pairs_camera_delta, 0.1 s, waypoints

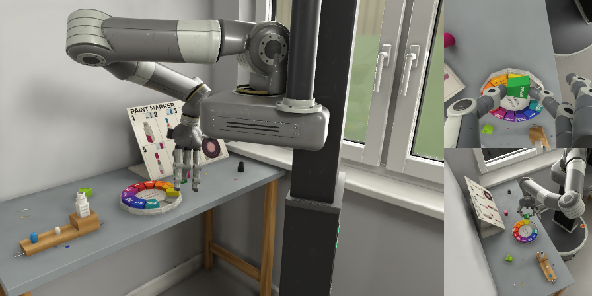R -144 86 1165, -21 94 27, 35 34 -87, 36, tips 0 -32 176, 30 94 176, 0 28 178, -30 97 175. Camera 541, 1 -95 -31

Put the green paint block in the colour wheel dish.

position x=-18 y=+21 z=-36 rotation rx=-5.4 ry=-13.5 rz=-2.4 grip=-14 thumb thumb_x=+0 thumb_y=+10 thumb_z=-2 index index_x=+0 index_y=+0 index_z=+0 middle middle_x=+0 middle_y=-15 middle_z=-4 ring ring_x=+0 ring_y=-3 ring_z=+1
